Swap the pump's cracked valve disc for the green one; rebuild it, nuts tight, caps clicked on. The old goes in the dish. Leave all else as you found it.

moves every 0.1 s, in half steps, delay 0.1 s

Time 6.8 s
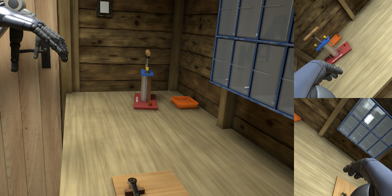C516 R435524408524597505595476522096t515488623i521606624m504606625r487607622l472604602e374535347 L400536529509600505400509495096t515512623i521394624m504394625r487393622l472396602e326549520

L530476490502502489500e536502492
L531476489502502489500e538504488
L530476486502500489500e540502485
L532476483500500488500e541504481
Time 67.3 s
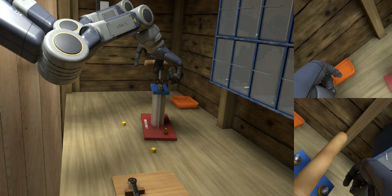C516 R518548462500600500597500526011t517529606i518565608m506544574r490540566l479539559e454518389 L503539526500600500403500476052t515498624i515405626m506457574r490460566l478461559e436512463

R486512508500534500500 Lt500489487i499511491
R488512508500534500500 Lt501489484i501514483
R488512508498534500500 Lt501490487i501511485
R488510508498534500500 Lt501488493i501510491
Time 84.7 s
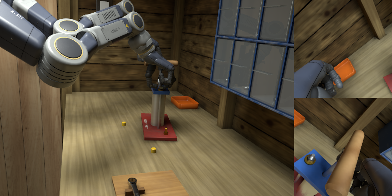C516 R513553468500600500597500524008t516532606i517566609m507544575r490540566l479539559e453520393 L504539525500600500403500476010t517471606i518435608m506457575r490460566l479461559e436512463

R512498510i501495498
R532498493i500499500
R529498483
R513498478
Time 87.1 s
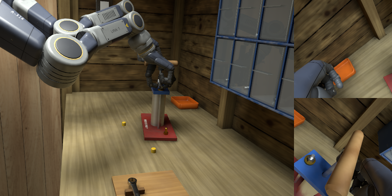C516 R513552468500600500597500524007t517533606i517566609m507544575r490540566l479539559e453520393 L504539525500600500403500476010t517471606i518435608m506457575r490460566l479461559e436512463

R512498510i501496498
R532498495
R529498483
R513498476i500501500
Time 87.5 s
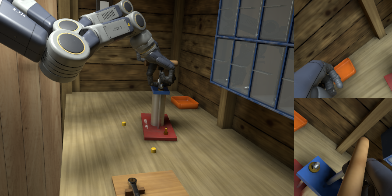C516 R516552471499600500597500524007t518531607i518562607m507544575r490540566l479539559e453518395 L503539526500600500403500476010t517471606i518435608m506457575r490460566l479461559e436512463

R507498470
R507500466t497504498
R513500462500486500500t496504497e503502466
R515500465500472500500t497504497
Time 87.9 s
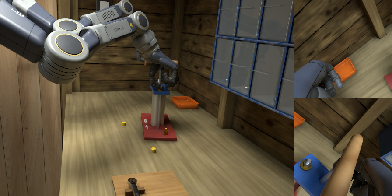C516 R517552465500600500597500526008t518531607i518562608m507544575r490540566l479539559e454519390 L503539526500600500403500476010t517471606i518435608m506457575r490460566l479461559e436512463

R507498478500480498500t499501499
Rt501499500
R494498502500498500500t501499501
hold
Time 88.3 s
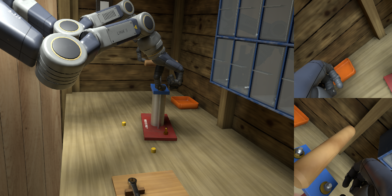C516 R519552461501600500593499537006t517532605i518562608m507544575r490540566l479539559e454520386 L504539526500600500403500476010t517471606i518435608m506457575r490460566l479461559e436512463

hold
R500498498
hold
R498498498
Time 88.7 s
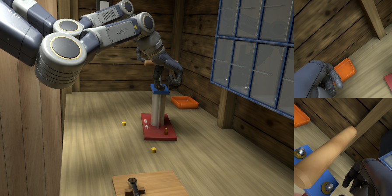C516 R519552462500600500593500538006t517532606i518562608m507544575r490540566l479539559e454520387 L503539526500600500403500476010t517471606i518435608m506457575r490460566l479461559e436512463

R498500498
hold
hold
hold
R492498512500516500500
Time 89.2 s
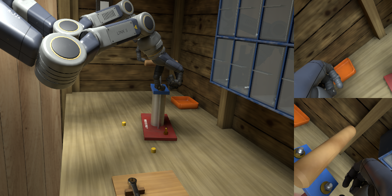C516 R519552461500600500593500537006t517532606i518562608m507544575r490540566l479539559e454520386 L503539526500600500403500476010t517471606i518435608m506457575r490460566l479461559e436512463

R481498523500530500500
R467498523500522500500
R459498517
R469498517
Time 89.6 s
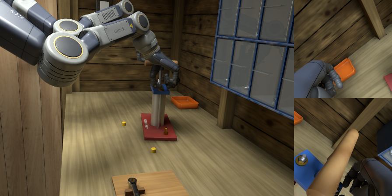C516 R515552466500600500597500524006t517532606i518562608m507544575r490540566l479539559e453521391 L503539526500600500403500476010t517471606i518435608m506457575r490460566l479461559e436512463

R483500519
R487500528i500495499
R491500528
R512498512i501493498
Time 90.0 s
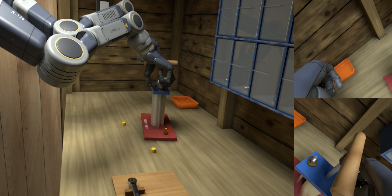C516 R512552470500600500597500523007t518532606i517565609m507544575r490540566l479539559e453520395 L504539526500600500403500476010t517471606i518435608m506457575r490460566l479461559e436512463

R532498495i500497499
R529498483i500501500
R513500476
R507500470e503500478
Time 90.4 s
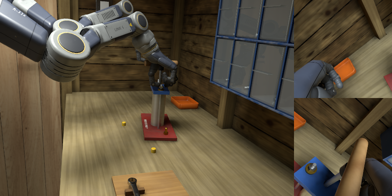C516 R516552470500600500597500524007t520530607i518561608m507544575r490540566l479539559e453519395 L503539526500600500403500476010t517471606i518435608m506457575r490460566l479461559e436512463

R503500466t496502499
R487500478t495503498
R470502497t496503498
R472500513t499501500
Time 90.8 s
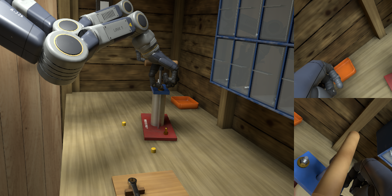C516 R515552465500600500597500524006t517532606i518562608m507544575r490540566l479539559e453520391 L503539526500600500403500476010t517471606i518435608m506457575r490460566l479461559e436512463

R483496521t501500500
R485498530i500497499
R489498528t501499500
R512498510i501495498
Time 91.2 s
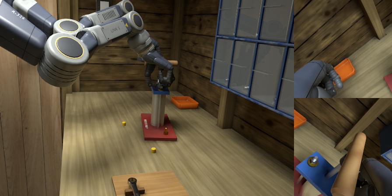C516 R512552470500600500597500524006t517532606i518564608m507544575r490540566l479539559e453520394 L503539526500600500403500476010t517471606i518435608m506457575r490460566l479461559e436512463

R534498493i500499499
R529500481i500501500
R513498476
R507498472
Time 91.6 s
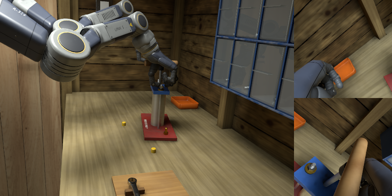C516 R516552470500600500597500524008t520530607i518562607m507544575r490540566l479539559e454518394 L503539526500600500403500476010t517471606i518435608m506457575r490460566l479461559e436512463

R507500466500498500500t496502499
R511502464500484500500t497503498
R513502468500474500500e501502462
R507498480500480498500t500501500
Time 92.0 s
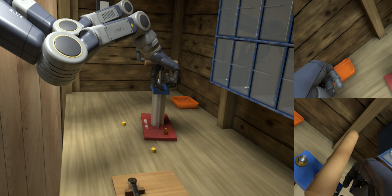C516 R518552463500600500595500532006t517532606i518563608m507544575r490540566l479539559e453520388 L503539526500600500403500476010t517471606i518435608m506457575r490460566l479461559e436512463

hold
hold
hold
hold
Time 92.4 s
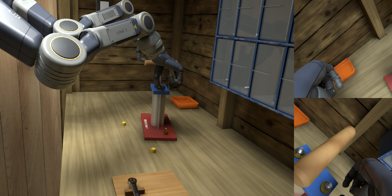C516 R519552461501600500593499537006t517532606i518563608m507544575r490540566l479539559e454520386 L503539526500600500403500476010t517471606i518435608m506457575r490460566l479461559e436512463

hold
R498500500
R496500500
R496500500
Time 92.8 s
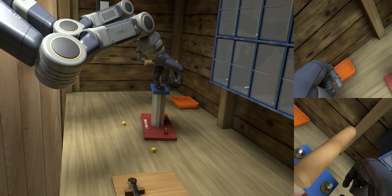C516 R519552462500600500593500537006t517532606i518563608m507544575r490540566l479539559e453520386 L503539526500600500403500476010t517471606i518435608m506457575r490460566l479461559e436512463

hold
hold
R494498508500492502500t500496500i499503500
R489496516500482502500
R487494520500478500500i500502500
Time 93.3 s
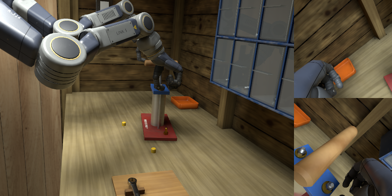C516 R518552463499600500591501541008t517531606i518564608m507544575r490540566l479539559e454520387 L503539526500600500403500476010t517471606i518435608m506457575r490460566l479461559e436512463

R487494520500480498500
R485498520500488500500
R485500520
R490500514
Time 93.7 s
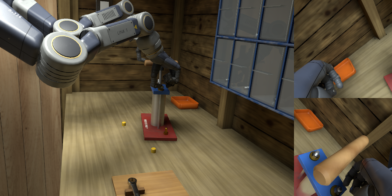C516 R516552467500600500586501552011t517529606i518565608m507544575r490540566l479539559e454519388 L503539526500600500403500476010t517471606i518435608m506457575r490460566l479461559e436512463

hold
hold
Rt500504500i500496500
Rt500505500i500495500
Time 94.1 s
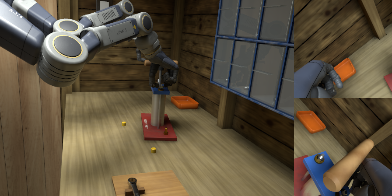C516 R515552469500600500586501552010t517529606i518565608m507544575r490540566l479539559e454519389 L503539526500600500403500476010t517471606i518435608m506457575r490460566l479461559e436512463

Ri500495500
Ri501495500
Rt501500500i501495500
Rt501496500i501495500
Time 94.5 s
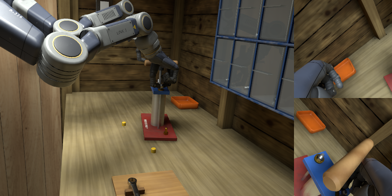C516 R515552469500600500586500552003t517533607i519558608m507544575r490540566l479539559e454519389 L503539526500600500403500476010t517471606i518435608m506457575r490460566l479461559e436512463

Rt501499499i500499499
Rt500503498i500498498m500500498r500500499l500500499
Rt500507497i500496496m500500497r500500497l500500497
Rt500507497i501495497l501500497
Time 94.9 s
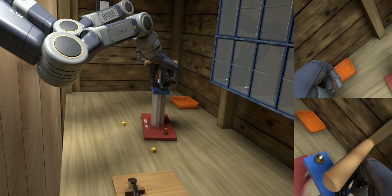C516 R515552469500600500586501552003t518533606i518557607m507544573r490540565l479539558e454519389 L503539526500600500403500476010t517471606i518435608m506457575r490460566l479461559e436512463

Rt500506498i501493497m500500497r500500497
R498496498m500500497r500500497l501501497
R498492500m500500497
R498490500m500500497r500500497
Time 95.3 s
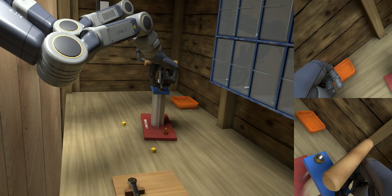C516 R515551469500600500586500552002t518533606i518557608m507544569r490540561l479540555e454519389 L503539526500600500403500476010t517471606i518435608m506457575r490460566l479461559e436512463

R498490498t500506497m500500497r500500497l500500498
R498488498
R498482500m500500497r500501497l500500498
R498480500
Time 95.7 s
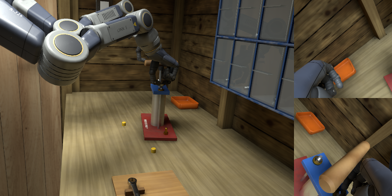C516 R515549468500600500586501552002t518534606i518557608m507544566r490540558l479540553e454518389 L503539526500600500403500476010t517471606i518435608m506457575r490460566l479461559e436512463

R498482500m500500497l500501499
R498488498
Rm500501498r499501499l500501499
hold
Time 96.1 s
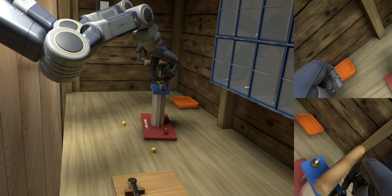C516 R515546468500600500586500552003t518534606i518557608m507544563r490541556l478541551e455517389 L503539526500600500403500476010t517471606i518435608m506457575r490460566l479461559e436512463

hold
R494500488500506500500i502492496r500502499l500501500
R493500474500510500500i502492495
R491498460500516498500t500507496
R490498450500522498500e493512468
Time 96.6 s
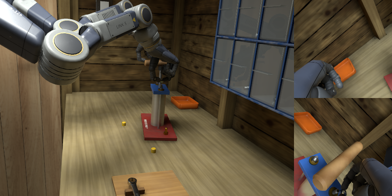C516 R515547465500600500588500547003t518533606i519557608m507545563r490543556l478542551e454519386 L503539526500600500403500476010t517471606i518435608m506457575r490460566l479461559e436512463

R488504438500526500500
R488512432500530500500
R488530440500524502500
R488548450500514502500 L498500498
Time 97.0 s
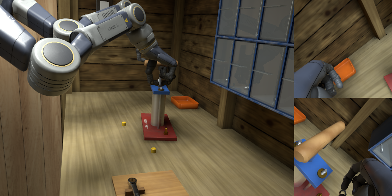C516 R513549451500600500596500528003t518533607i519557608m507545563r490543556l478542551e450525378 L503539526500600500403500476010t517471606i518435608m506457575r490460566l479461559e436512463

R489570464498506500500 L500504486500504500500
R491584474e465538479 L505510472500508500500
R491590478e465534483 L509518458500510500500
R491592480e462534487 L514524444500512500500
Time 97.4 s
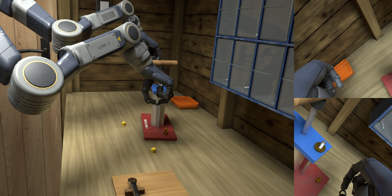C516 R511565444500600500597500524003t518533607i519557608m507545563r490543556l478542551e442534372 L504541522500600500402500480010t517471606i518435608m506457575r490460566l479461559e434514460

R491594482e462534491 L516526429500514500500e479510469
R493590482e466530495 L519524421500512498500e477508467
R494572488e476520499 L517516425500508500500
R496554494e486512502 L512508436
